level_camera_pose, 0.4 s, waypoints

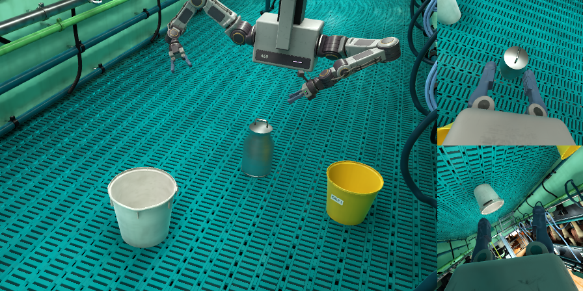R -139 822 1994, 31 58 -76, 93 -33 12, 72. L 365 852 1768, -76 64 14, 24 8 97, 46. Base. Camera 1286, 3 53 85, 100 -5 0
R465706748531558424593467512072 L591713692424564514524508597046 B500500500

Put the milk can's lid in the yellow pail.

R465705748 L570730705460590519543500590036
